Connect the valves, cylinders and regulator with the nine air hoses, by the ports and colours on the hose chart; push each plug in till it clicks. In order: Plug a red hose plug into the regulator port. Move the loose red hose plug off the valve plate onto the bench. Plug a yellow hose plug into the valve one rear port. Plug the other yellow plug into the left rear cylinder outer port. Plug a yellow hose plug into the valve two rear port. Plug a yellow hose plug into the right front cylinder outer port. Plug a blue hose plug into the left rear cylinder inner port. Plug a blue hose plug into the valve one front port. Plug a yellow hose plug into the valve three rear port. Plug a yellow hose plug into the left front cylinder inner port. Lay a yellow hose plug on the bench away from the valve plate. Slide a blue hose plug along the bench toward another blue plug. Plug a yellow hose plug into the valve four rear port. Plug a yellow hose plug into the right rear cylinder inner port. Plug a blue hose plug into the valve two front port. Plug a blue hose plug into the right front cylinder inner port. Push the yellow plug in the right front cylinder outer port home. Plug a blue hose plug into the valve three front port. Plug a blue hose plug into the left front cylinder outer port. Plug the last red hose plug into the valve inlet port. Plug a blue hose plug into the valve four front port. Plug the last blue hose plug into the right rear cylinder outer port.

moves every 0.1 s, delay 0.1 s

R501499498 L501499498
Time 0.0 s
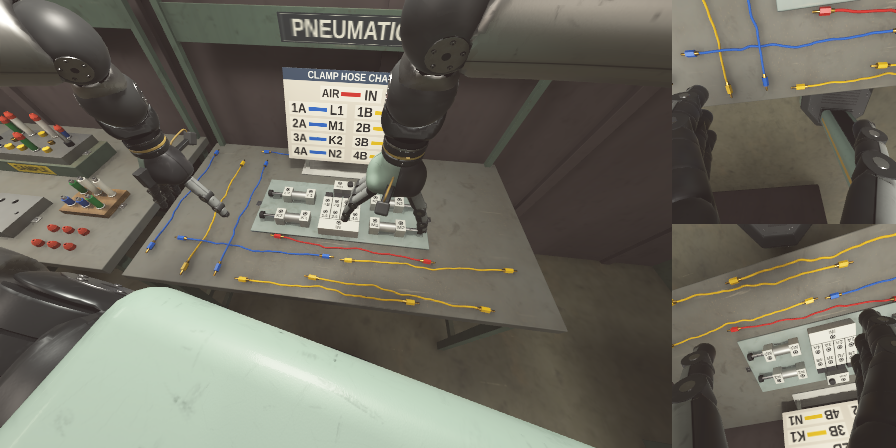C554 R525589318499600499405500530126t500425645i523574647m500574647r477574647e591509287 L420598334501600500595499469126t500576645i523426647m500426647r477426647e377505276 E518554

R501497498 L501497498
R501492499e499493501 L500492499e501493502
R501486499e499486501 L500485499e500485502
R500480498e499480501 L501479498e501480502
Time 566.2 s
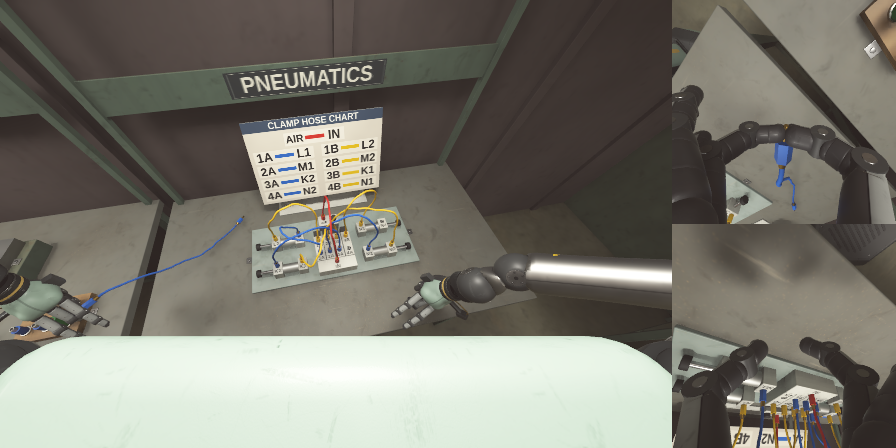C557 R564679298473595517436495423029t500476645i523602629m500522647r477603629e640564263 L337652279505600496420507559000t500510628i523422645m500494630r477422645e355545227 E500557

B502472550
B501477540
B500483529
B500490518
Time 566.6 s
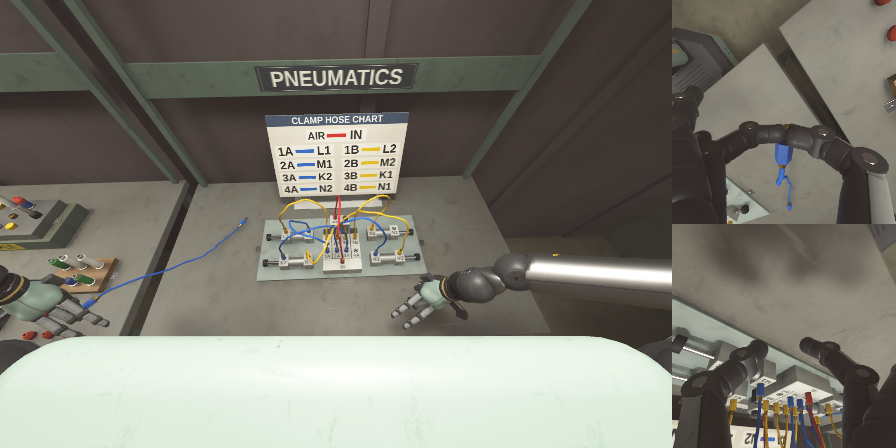C557 R564679298473595517436495423029t500476645i523602629m500522647r477603629e641564265 L337652279505600496420507559000t500510628i523422645m500494630r477422645e356545225 E500557

hold
hold
hold
hold
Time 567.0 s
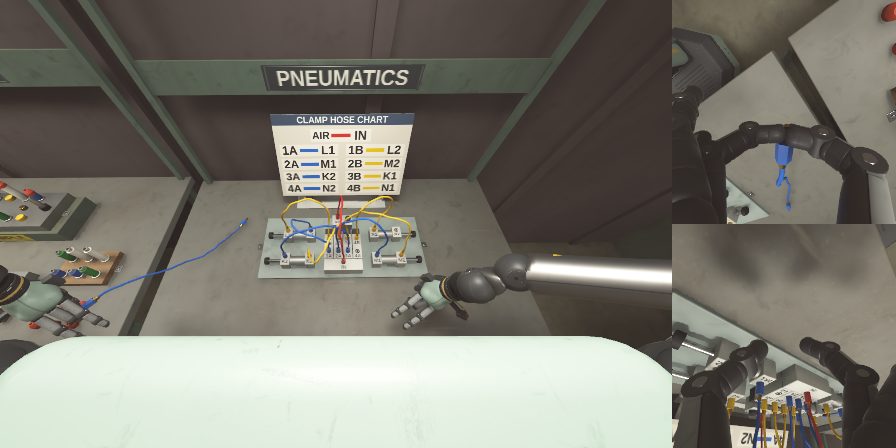C557 R564679298473595517436496423029t500476645i523602629m500522647r477603629e642564267 L337652279505600496420507559000t500510628i523422645m500494630r477422645e357545223 E500557

hold
hold
L505498476502496501500
L507499453503493501500
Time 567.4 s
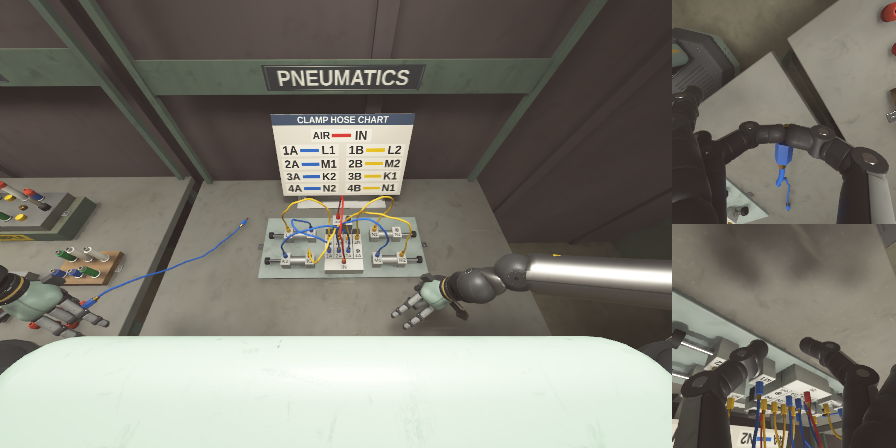C557 R564679298473595517436496423029t500476645i523602629m500522647r477603629e642564266 L337652279505600496419506559000t500510628i523422645m500494630r477422645e357545223 E500557

L509498442504492501500e515481450
L509498443504492500500e518485451
L509499444504491500500e521485454
L510500446503491500500e524487455
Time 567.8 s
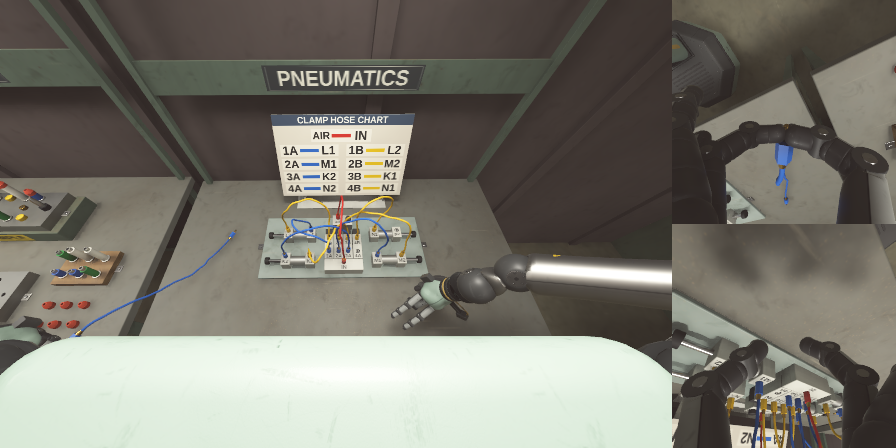C557 R564679298473595517436496423029t500476645i523602629m500522647r477603629e642564267 L340652255504600502413503548000t500510628i523422645m500494630r477422645e364537204 E500557

L513502449503492500500e526490457
L518507452503492500500e526492462
L527517463502492500500e520499472
L535526476500493501500e512509481
